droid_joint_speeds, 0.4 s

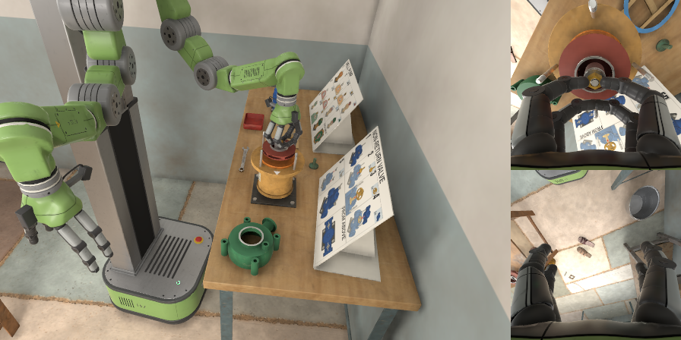R joints 73 -17 86 48 109 160 46, 203 -590 304, 0 0 -100, 99 -17 0, 126, tips 18 -74 147, 18 74 147, -18 74 147, -18 -74 147. L joints -23 13 28 74 124 144 17, 526 2 214, 6 -4 -100, 63 77 1, 13, tips 18 13 131, 18 -17 130, -18 -5 130, -18 5 130. Torso joints 831. Base. Camera 619 -923 836, -15 77 -62, 97 23 5

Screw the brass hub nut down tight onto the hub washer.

[0.00, 0.00, 0.00, 0.00, 0.00, 0.00, 0.00, 0.00, 0.000, 0.000, 0.000, 0.000, 0.000, 0.000, 0.000, 0.000, 0.000, 0.000, 0.000, 0.000, 0.00, -0.03, 0.05, -0.03, 0.02, 0.00, -0.26, 1.00, 0.000, 0.000, 0.000, 0.000, 0.000, 0.000, 0.000, 0.000, 0.002, 0.000, 0.000, 0.003, 0.000, 0.000, 0.000, 0.000]
